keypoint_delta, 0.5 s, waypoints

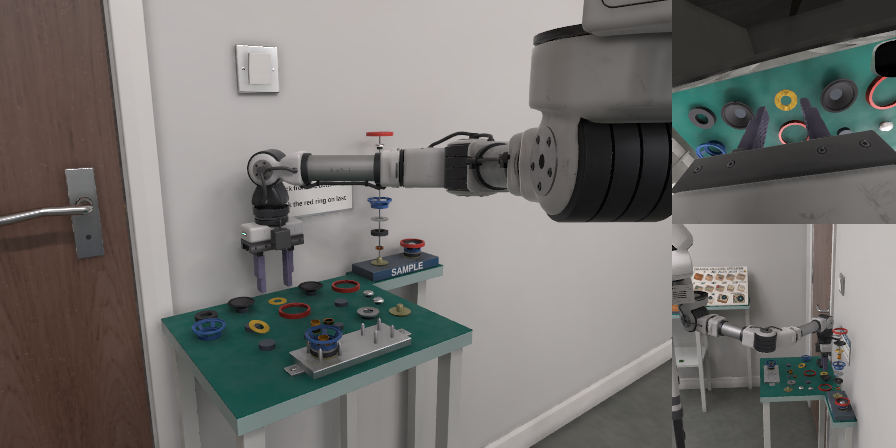R -125 314 887, 0 100 1, 83 -1 55, 45. Base. Camera 354, 0 22 98, 100 2 0

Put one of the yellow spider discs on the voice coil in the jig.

R504529500 B500500500
